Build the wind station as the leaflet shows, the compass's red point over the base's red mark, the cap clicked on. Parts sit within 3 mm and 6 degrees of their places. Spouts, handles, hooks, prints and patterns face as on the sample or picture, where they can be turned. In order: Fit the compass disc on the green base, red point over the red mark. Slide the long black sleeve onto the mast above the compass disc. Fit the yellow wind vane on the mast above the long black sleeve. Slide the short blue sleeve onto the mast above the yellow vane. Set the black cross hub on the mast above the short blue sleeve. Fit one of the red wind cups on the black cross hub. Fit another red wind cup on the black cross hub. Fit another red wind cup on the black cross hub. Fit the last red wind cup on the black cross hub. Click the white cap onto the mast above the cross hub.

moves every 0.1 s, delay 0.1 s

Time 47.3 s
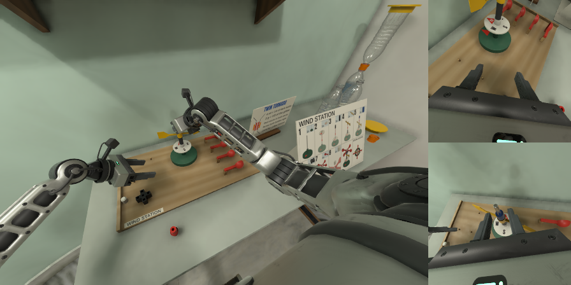C543 R466589365446564554570500571035e553589305 L437615328553568551569500428070e395581228 E474543

R540505496 L487523468495513506500
R544515502 L489521472496512505500
R545517503 L492515479497508504500
R544517503e539500480 L495509486498505503500
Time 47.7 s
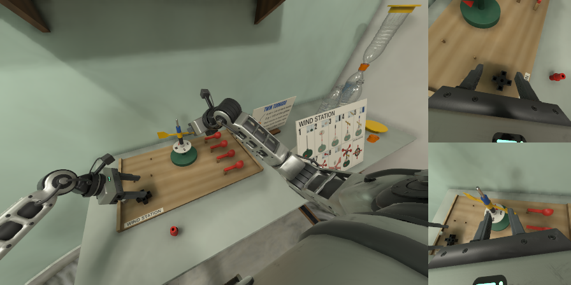C543 R484592363446564554570500571035e571589299 L432625315555575537556500417070e392580223 E474543

R542516504 L497505492499503502500
R536514503 L498503496499502501500
R526510502
R515506502
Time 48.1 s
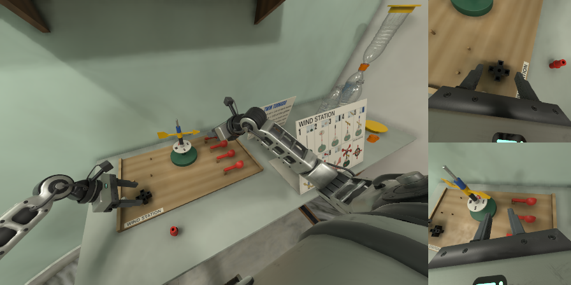C543 R501598364446564554570500571035e585588292 L431627312555577533552500414070e392579222 E474543

hold
hold
hold
L502507502
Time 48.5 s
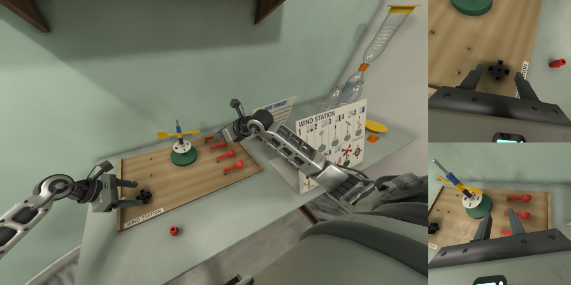C543 R503599365446564554570500571035e586587292 L431627312555577533552500414070e392579222 E474543

L505513503
L506516503
L506514503
L504512502
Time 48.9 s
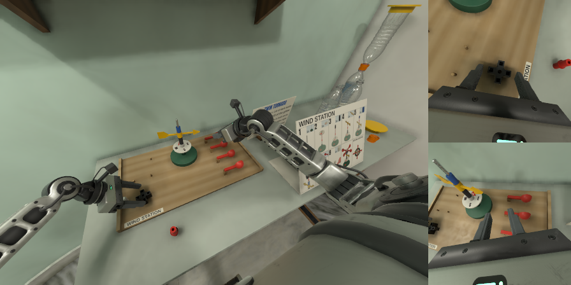C543 R503599365446564554570500571035e586587292 L433632313555577533552500414070e395582224 E474543

L503508502
L502504501
hold
hold
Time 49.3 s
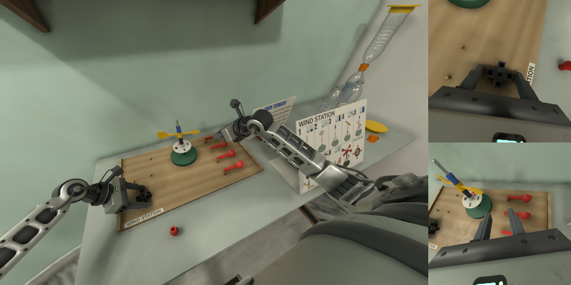C543 R503599365446564554570500571035e586587292 L434635314555577533552500414070e396583224 E474543

hold
L500500500500500500460
L500500500500500500460
L500500500500500500460
L500500500500500499490
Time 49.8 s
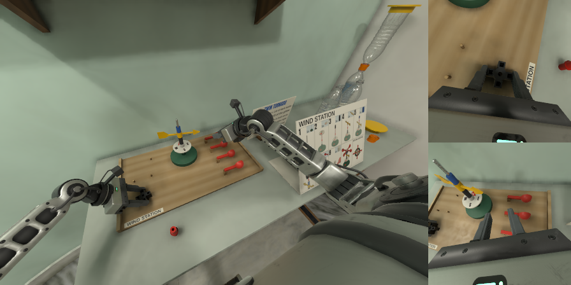C543 R503599365446564554570500571035e586587292 L434635314555577533552500414052e395583224 E474543

L500495500500500500490
L500486500500500500490
L501474503500498500500
L504466508500494500500
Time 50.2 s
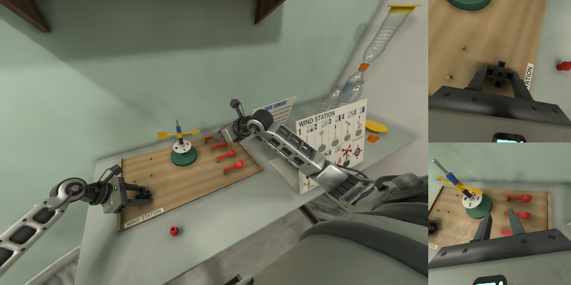C543 R503599365446564554570500571035e586587292 L434631314555577533552500415052e394581224 E474543

L507465514500489500500
L509471520500485500500
L512476523500483500500
L512478523500482500500
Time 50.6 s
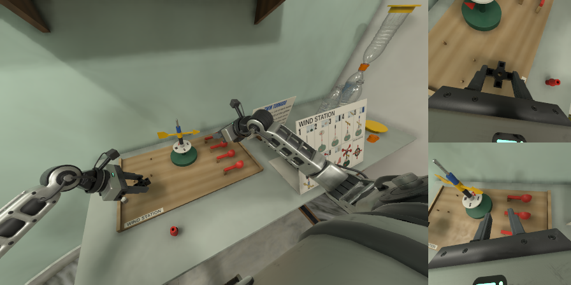C543 R503599365446564554570500571035e586587292 L437617321548577543567500426052e393578228 E474543

L512478523501482500500
L512479522501482499500
L511478522500482499500
L511478523500482500500
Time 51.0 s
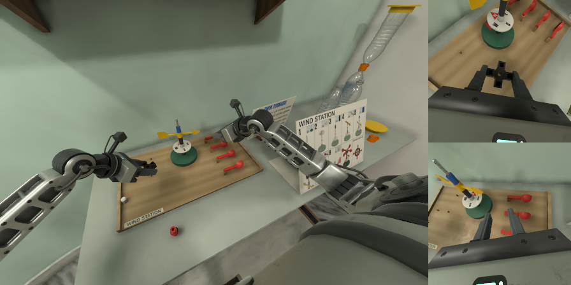C543 R503599365446564554570500571035e586587292 L443607331535576555585500447052e397578236 E474543

L511478523500482500500
L512478522500482500500
L511478522500482500500
L511478522500483500500
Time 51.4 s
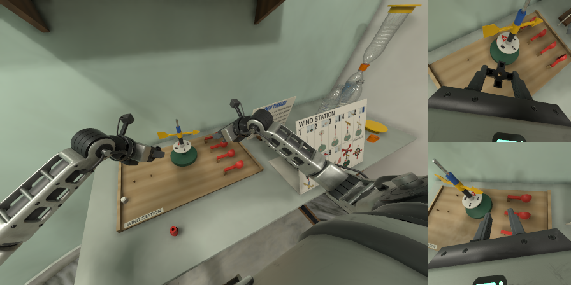C543 R503599365446564554570500571035e586587292 L448597341518576562596500472052e405576248 E474543

L511478522500483500500
L512478522500482500500
L512478522500482500500
L512478522500483500500e522475529
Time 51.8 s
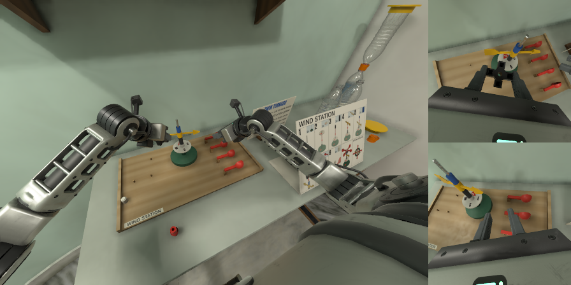C543 R503599365446564554570500571035e586587292 L453588351501576565600500498052e416571261 E474543

L511480521500484500500e518468527
L509481519500485500500e517468523
L507485514500488500500e515474517
L504491508500493500500e510484510
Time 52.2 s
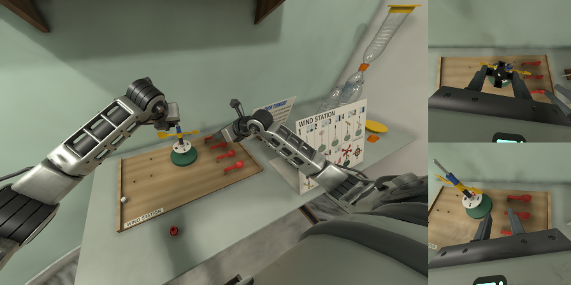C543 R503599365446564554570500571035e586587292 L457579360486576563598500522052e423558272 E474543

L502496504500496500500e504489505
L501498502e501492503
Le499495501
L500500500
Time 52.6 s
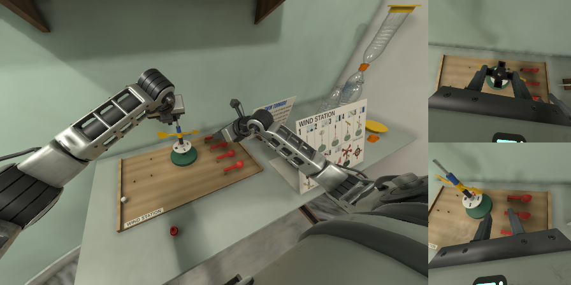C543 R503599365446564554570500571035e586587292 L458577362482576562596500528052e424554273 E474543

hold
hold
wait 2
L504501507e505493504
L508502514e510486507
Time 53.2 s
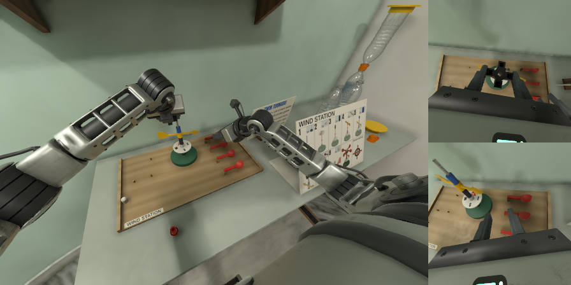C543 R503599365446564554570500571035e586587292 L458577362482577562596500527052e425553274 E474543

R501500500 L510502516e515488508
L509504514e514489507
L505505508e507492504
L501505503e501497501
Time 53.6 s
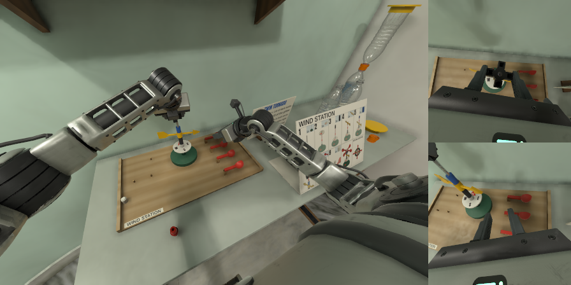C543 R503599365446564554570500571035e586587292 L462579368482577562596500528052e430548276 E474543

L500506500e499501500
L500505500
L500504500
hold
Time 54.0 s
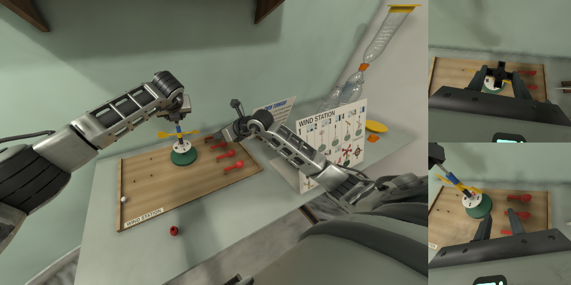C543 R503599365446564554570500571035e586587292 L462581369482577562596500527052e430548276 E474543

hold
hold
L500509500
L500518500
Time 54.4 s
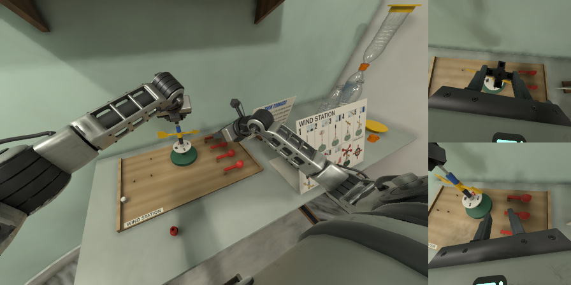C543 R503599365446564554570500571035e586587292 L462582369482577562596500527052e430549276 E474543

L500519500
L500514500
L500508500
L500503500
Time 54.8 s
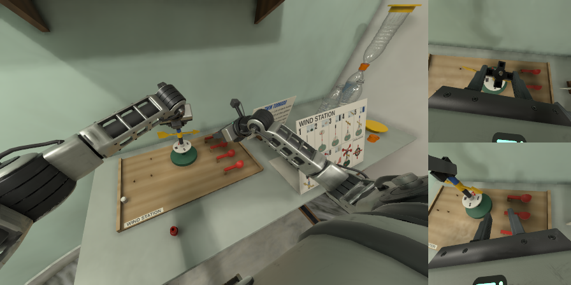C543 R503599365446564554570500571035e586587292 L462589369482577562596500527052e430552276 E474543

hold
hold
R502500494 L500500500500500500518
R506500488 L500499499
R509500481 L501495496
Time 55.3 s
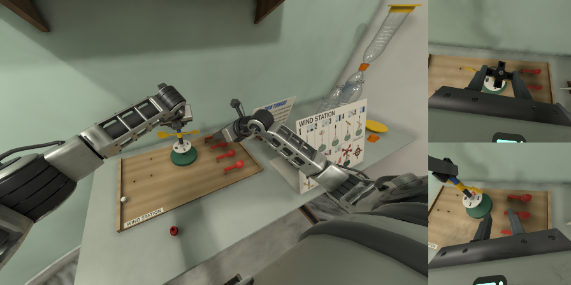C543 R504599363446564554570500571035e588587290 L462589368482576562596500527068e430552275 E474543

R511500478 L503489492
R510500481 L504482486
R506500486 L504478483
R503500493 L504482485
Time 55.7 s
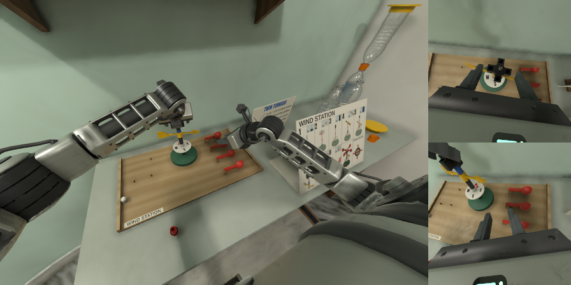C543 R508599354446564554570500571035e594586284 L463583364482576562596500527070e426550275 E474543

L502488490
L501494495
hold
L500500500
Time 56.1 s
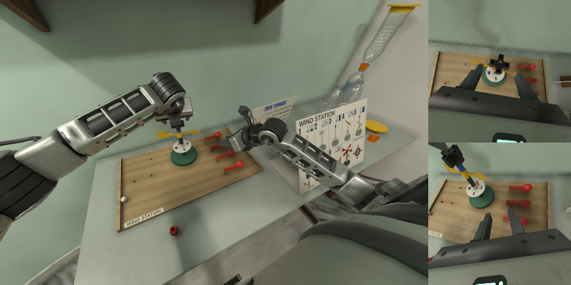C543 R509599353446564554570500571035e594586283 L464578360482576562596500527070e425549274 E474543

hold
B500500501
B500500508
B500500522
R499500500 B500500538
R498500500 L498500500 B500500551
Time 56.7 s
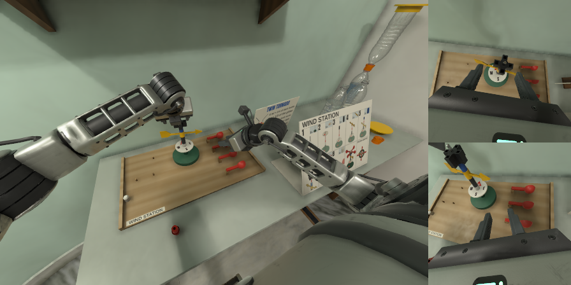C543 R509599353446564554570500571035e593586285 L464578360482576562596500527070e424549273 E474543

B500500560
R499500500 B500500566
L500500499 B500500569
B500500568
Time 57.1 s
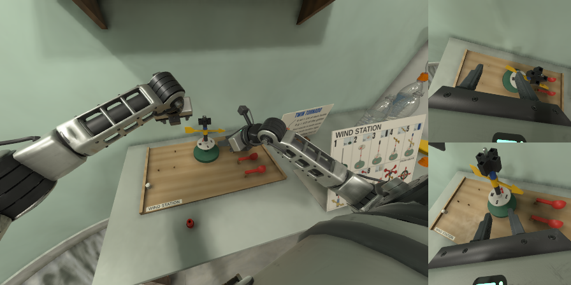C543 R508599353446564554570500571035e592586286 L464578360482576562596500527070e423549272 E474543

B500500562
B500500552
B500500539
B500500525
